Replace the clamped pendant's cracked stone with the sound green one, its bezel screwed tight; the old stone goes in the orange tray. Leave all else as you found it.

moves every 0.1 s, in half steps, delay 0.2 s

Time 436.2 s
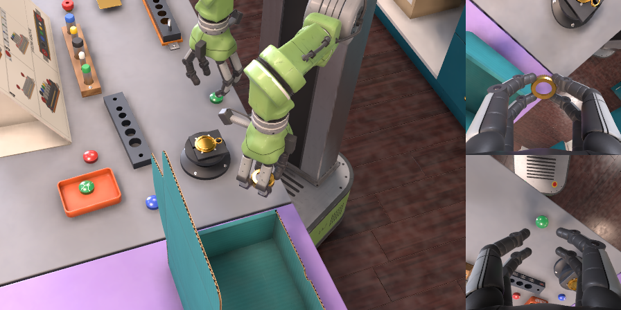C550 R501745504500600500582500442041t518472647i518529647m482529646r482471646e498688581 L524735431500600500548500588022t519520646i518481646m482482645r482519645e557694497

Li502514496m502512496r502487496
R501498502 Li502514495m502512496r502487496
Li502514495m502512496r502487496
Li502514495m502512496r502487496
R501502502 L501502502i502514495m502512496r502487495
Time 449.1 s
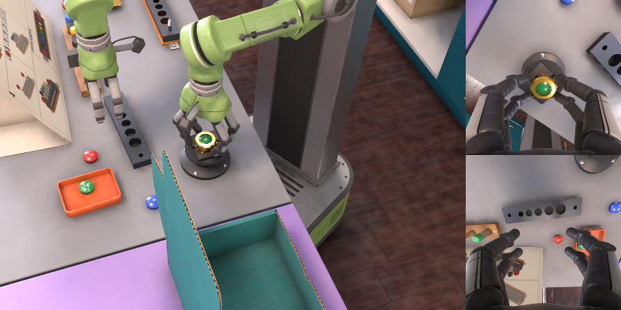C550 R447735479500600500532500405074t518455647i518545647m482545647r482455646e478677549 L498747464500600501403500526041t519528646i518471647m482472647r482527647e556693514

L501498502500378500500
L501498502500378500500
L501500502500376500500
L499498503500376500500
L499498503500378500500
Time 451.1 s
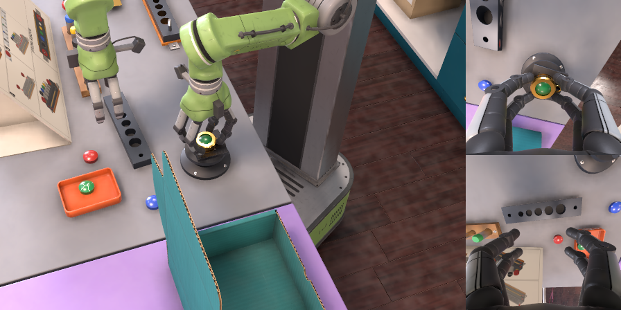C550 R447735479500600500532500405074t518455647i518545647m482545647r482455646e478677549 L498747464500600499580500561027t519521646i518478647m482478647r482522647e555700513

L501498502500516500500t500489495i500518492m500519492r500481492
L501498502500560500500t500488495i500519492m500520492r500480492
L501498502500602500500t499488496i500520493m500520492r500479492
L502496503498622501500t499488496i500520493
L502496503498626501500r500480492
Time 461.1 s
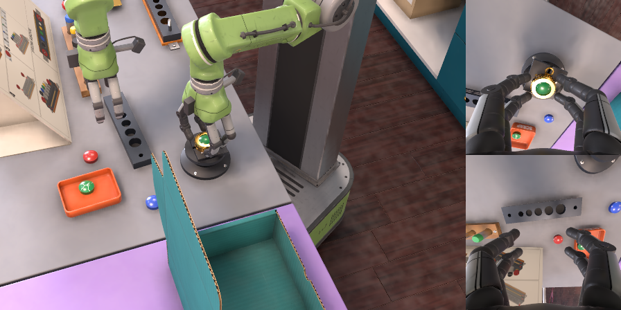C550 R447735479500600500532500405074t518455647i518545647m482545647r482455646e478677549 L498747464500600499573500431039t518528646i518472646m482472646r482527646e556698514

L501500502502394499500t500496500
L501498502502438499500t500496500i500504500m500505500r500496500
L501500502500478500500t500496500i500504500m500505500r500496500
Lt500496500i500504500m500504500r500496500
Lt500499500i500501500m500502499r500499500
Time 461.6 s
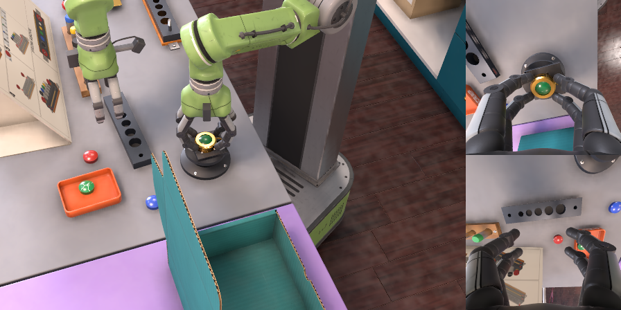C550 R447735479500600500532500405074t518455647i518545647m482545647r482455646e478677549 L498747464500600499600500507028t518522646i518477646m482478647r482522646e555699514

L501498502500516500500t500492498i500511497m500512496r500489497
L501498502500560500500t500484494i500523491m500524490r500478491
L501498502500600500500t500477490i500532485m500533484r500469485
L502498503500620500500
L502498503498624501500
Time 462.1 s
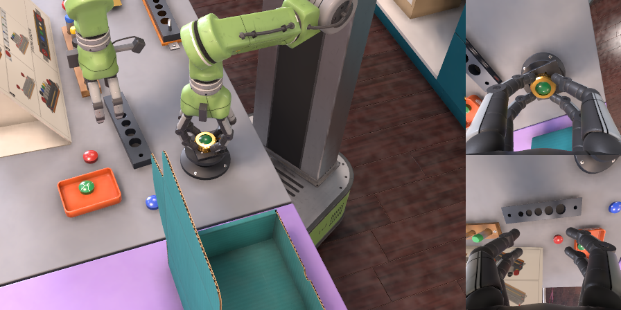C550 R447735479500600500532500405074t518455647i518545647m482545647r482455646e478677549 L498747464500600499598500479022t519519646i518481646m482481646r482519646e555699514

L502498503498624501500t499481491
L502496503498624501500
L501496502500624500500
L501496502500624500500
L501496502498624501500
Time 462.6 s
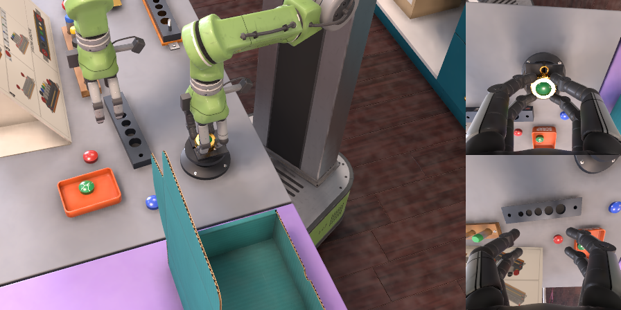C550 R447735479500600500532500405074t518455647i518545647m482545647r482455646e478677550 L498747464499600500525500403020t519517645i518482645m482482646r482518645e556698514

L502496503498624501500
L501496502498624501500
L501496502500624500500
L501496502500624500500
L501496502498624501500
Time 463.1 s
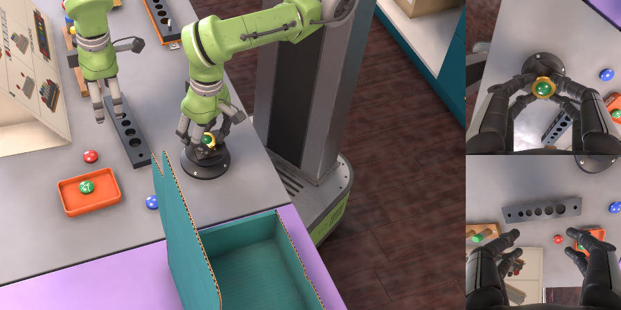C550 R447735479500600500532500405074t518455647i518545647m482545647r482455646e478677550 L498747464499600501417500444020t520518645i518482645m482482646r482519645e556695514

L502496503498624501500
L501496502498624501500
L501496502500624500500
L502496503500610500500
L499496503500566500500
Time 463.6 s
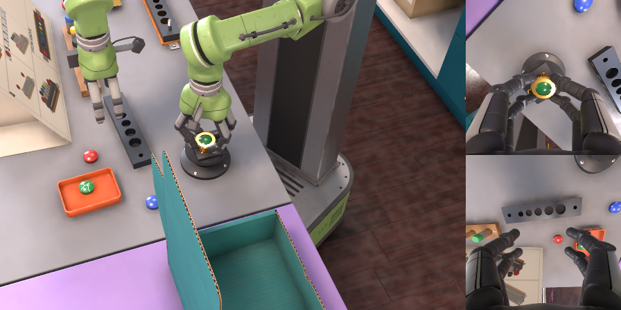C550 R447735479500600500532500405074t518455647i518545647m482545647r482455646e478677549 L498747464500600500408500539020t520517645i518482645m482483645r482519645e556693514

hold
Li500530485m500525487
hold
L497496502501514502500
L497496502499538503500
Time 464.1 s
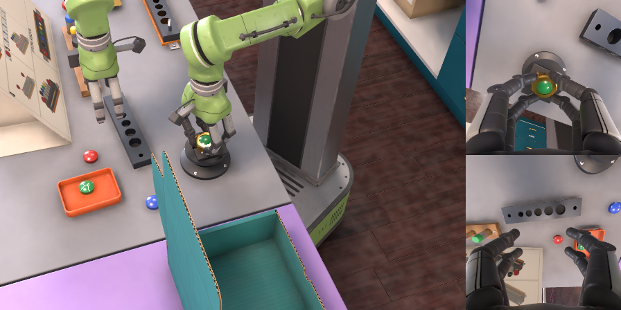C550 R447735479500600500532500405074t518455647i518545647m482545647r482455646e478677549 L498747464501600501429500570018t523516645i518481645m482486645r482518645e556691514

L497496502498552501500i500529486m500523487r500474487
L496496500498540501500t494484492i500529486m500521488r500476488
Lt492486494i500528488r500477489
Lt492488495i500526489m500516491r500480491
Lt492490495i500524490m500514492r500482492
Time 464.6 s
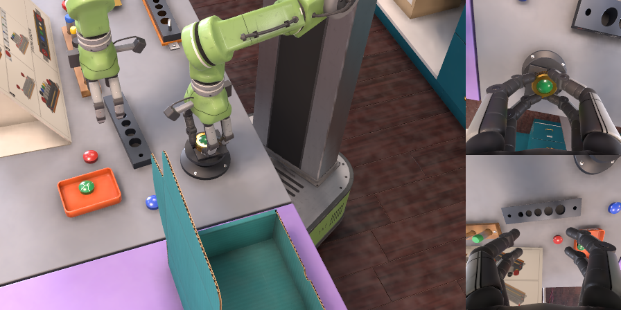C550 R447735479500600500532500405074t518455647i518545647m482545647r482455646e478677549 L499747464501600501446500584018t527514644i518480645m482490644r482515644e556690514

Li500523490m500513492r500483492
Lt492496498i500514495m500504497r500492497
L492496502498506501500t493502500i500505499m500495500r500501500
Lt493512502i500494501m500483503r500512503
L493490500t494506502i500500501m500487503r500508503
L495472499500504500500t497509500i500495500m500483502r500514502
L502454499t497504500i500498500m500492500r500505500
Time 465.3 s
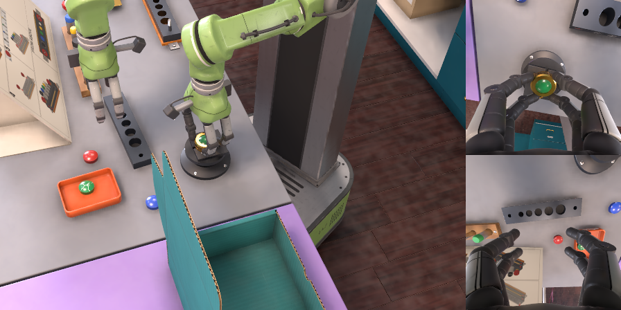C550 R447735479500600500532500405074t518455647i518545647m482545647r482455646e478677549 L498747464500600500447500585031t521522646i518476646m482481646r482520646e556691514

L513434490t498508500i500492500m500492500r500508500
L525428476t499502500i500497500m500499500r500502500
L541440455t500506500i500493500m500495500r500507500
L552460439t501503500i500497500m500498500r500503500e502462476
L555472432t500508500i500492500m500492500r500508500e504458475
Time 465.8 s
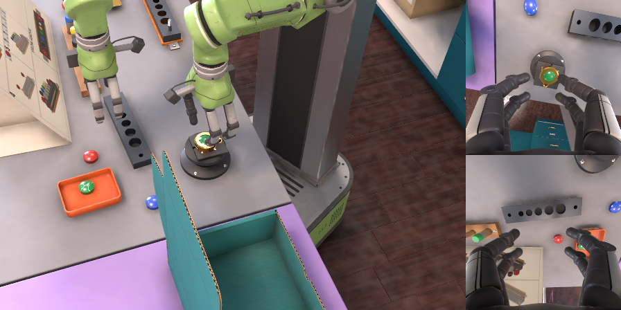C550 R447735479500600500532500405074t518455647i518545647m482545647r482455646e478677550 L500733460500600500448500586044t518530647i518470647m482470647r482530647e556686513

L549478438t500502500i500497500m500497500r500503500e504464475
L538484454t500507500i500492500m500492500r500507500e502474480
L527488470t500510500i500489500m500489500r500511500e501480486
L513492487t500515500i500484500m500484500r500516500e500488493
Lt500517500i500482500m500482500r500518500
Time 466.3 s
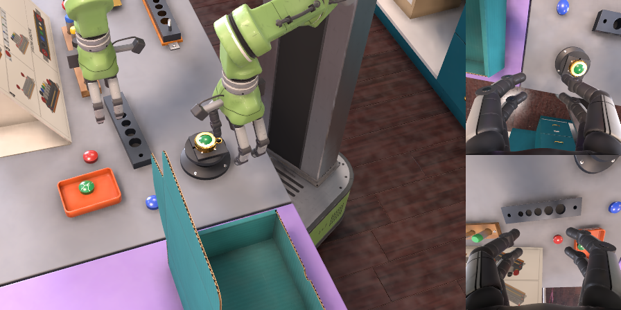C550 R447735479500600500532500405074t518455647i518545647m482545647r482455646e478677549 L512727445500600501448499586059t518538647i518463647m482462647r482537647e557677507

Lt500515500i500481500m500482500r500519500
Lt500517500i500482500m500483500r500517500
Lm500488499
hold
hold
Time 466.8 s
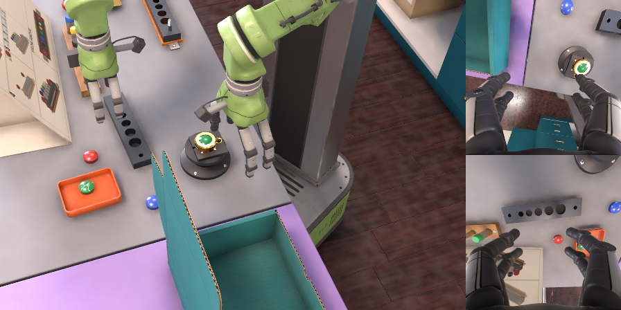C550 R447735479500600500532500405074t518455647i518545647m482545647r482455646e478677549 L514726444501600500448500586112t518563647i518436647m482436647r482564647e557676507

hold
hold
hold
hold
hold
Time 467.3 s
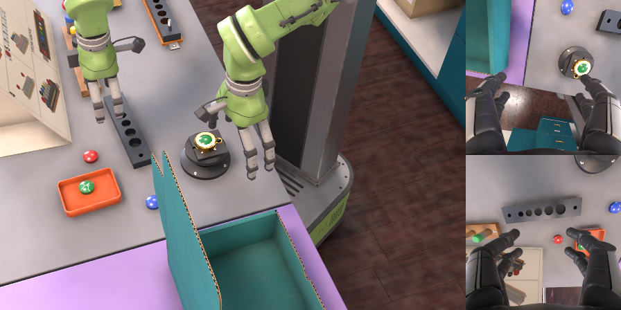C550 R447735479500600500532500405074t518455647i518545647m482545647r482455646e478677549 L513726444501600500448500586120t518568647i518432647m482432646r482567647e557676507

hold
hold
hold
hold
hold
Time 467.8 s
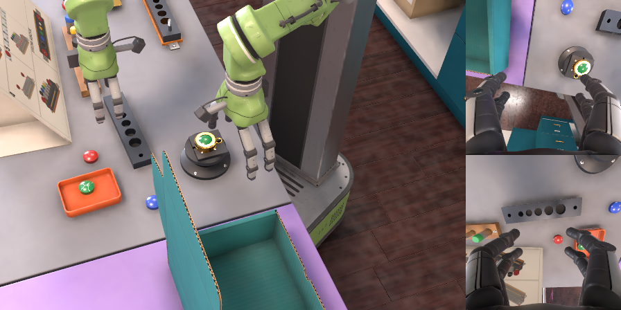C550 R447735479500600500532500405074t518455647i518545647m482545647r482455646e478677549 L513726444501600500448500586120t518568647i518432647m482432646r482567647e557676506

done
